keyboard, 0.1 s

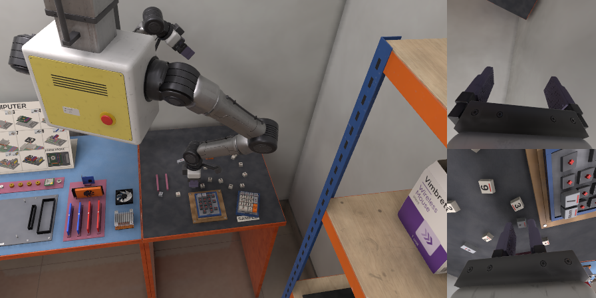R -44 1263 1086, 0 100 0, 6 0 -100, 25. L -101 781 1352, 61 74 28, -43 1 90, 94. Base. Camera 1298, 5 70 71, 100 -7 0

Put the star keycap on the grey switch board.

R> f4
